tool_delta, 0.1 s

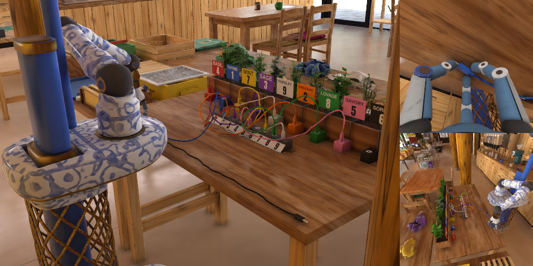R -303 666 1801, -2 100 3, 55 3 -84, 30, tips 0 -30 147, 17 10 147, -17 10 147. Base. Camera 1505, -2 38 93, 100 4 0

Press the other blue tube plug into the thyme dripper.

R500500505500500500499t500500500i500500500m500500500
